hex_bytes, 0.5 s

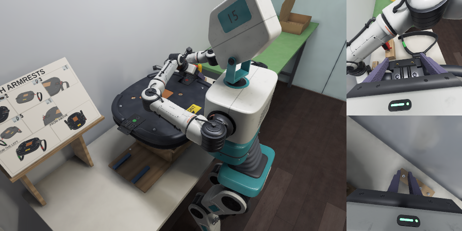R -126 1006 1389, -32 95 6, 17 0 99, 26. L 105 767 1231, 43 71 56, 80 0 -61, 111. Base. Camera 1057, -2 66 75, 100 3 0

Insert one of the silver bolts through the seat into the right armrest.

7E77FD865800800800FF48008008008008008003C9800800800
